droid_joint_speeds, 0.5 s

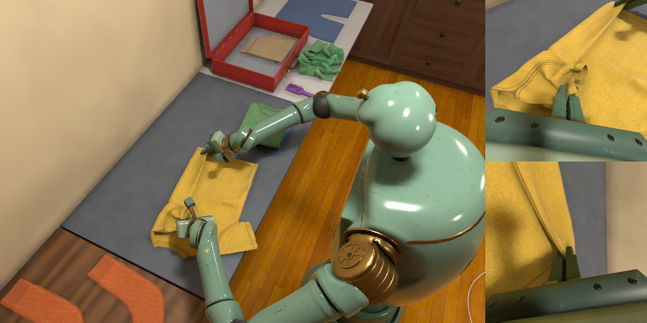R joints 70 27 -81 79 34 -58 -8, 690 -130 805, 76 10 -64, 64 8 77, 3. L joints 54 42 -61 99 60 -52 -166, 591 142 808, 56 -44 -70, -74 -65 -17, 3. Torso joints 269. Base. Camera 181 622 1862, 27 -57 -78, -90 -44 1

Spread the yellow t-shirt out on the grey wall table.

[0.00, 0.00, 0.00, -0.01, 0.00, 0.01, -0.01, 0.95, 0.01, 0.01, -0.01, -0.04, 0.04, 0.04, -0.06, 0.95, 0.000, 0.000, 0.000, 0.000]
